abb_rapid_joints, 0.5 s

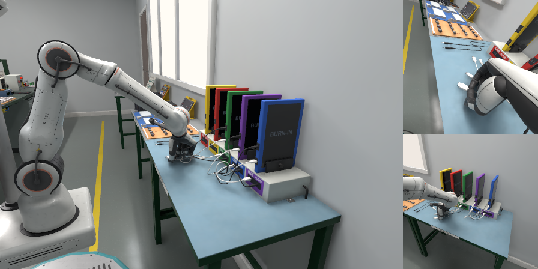R joints 3 10 116 37 54 -88, 563 126 -4, -16 20 -97, 76 65 0, 0, tips 25 55 154, 27 74 156, 9 61 101, -14 57 90, -30 56 81. Torso joints 272. Base. Camera 187 -812 452, 47 83 -30, 88 -48 2
MoveAbsJ [3.4,10.4,115.7,37.3,54.0,-88.0], vmax, fine, tool0;
g_MoveTo 0.0;
Set_thumb [24.7,55.4,153.6];
Set_index [27.1,74.4,155.6];
Set_middle [9.0,61.4,101.3];
Set_ring [-14.1,56.9,90.4];
Set_little [-30.2,55.8,81.2];
Set_torso [272.0];
Set_base [0.0,0.0,0.0];

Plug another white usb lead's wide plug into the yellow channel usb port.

MoveAbsJ [3.4,10.4,115.7,37.4,54.0,-88.0], vmax, fine, tool0;
Set_thumb [25.6,63.4,150.6];
Set_index [27.9,68.2,152.0];
Set_middle [9.1,62.5,92.7];
Set_ring [-14.0,57.9,84.1];
Set_little [-29.9,57.8,74.8];
